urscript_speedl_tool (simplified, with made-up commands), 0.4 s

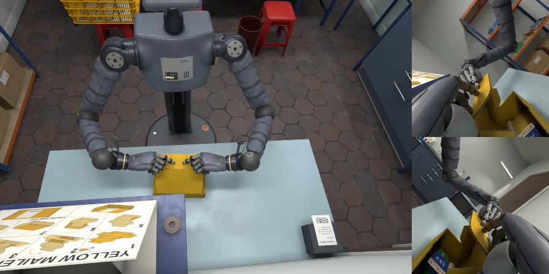R -119 905 324, 61 78 -13, 79 -58 21, 61, tips 14 -6 124, 15 97 125, 6 43 74, -10 40 66, -21 38 59. L 12 904 325, -61 78 -15, 79 58 -19, 61, tips 15 6 124, 15 -97 126, 7 -44 74, -10 -40 66, -22 -39 60. Base. Camera 1071, 5 89 46, 100 -6 0

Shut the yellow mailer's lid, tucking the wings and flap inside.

right: speedl(in_tool([0.091, -0.031, 0.046, 0.30, 0.01, -0.40]), a=5)
right: rq_move(107)
right: set_thumb([0.000, 0.003, 0.000])
right: set_index([0.000, 0.000, 0.000])
right: set_middle([0.000, 0.000, 0.000])
right: set_ring([0.000, 0.000, 0.000])
right: set_little([0.000, 0.000, 0.000])
left: speedl(in_tool([0.092, 0.030, 0.048, -0.33, 0.01, 0.40]), a=5)
left: rq_move(148)
left: set_thumb([0.000, -0.005, 0.001])
left: set_index([0.000, 0.006, 0.001])
left: set_middle([0.000, 0.000, -0.011])
left: set_ring([0.000, 0.000, -0.012])
left: set_little([0.001, 0.000, -0.006])
set_base([0.000, 0.000, 0.000])
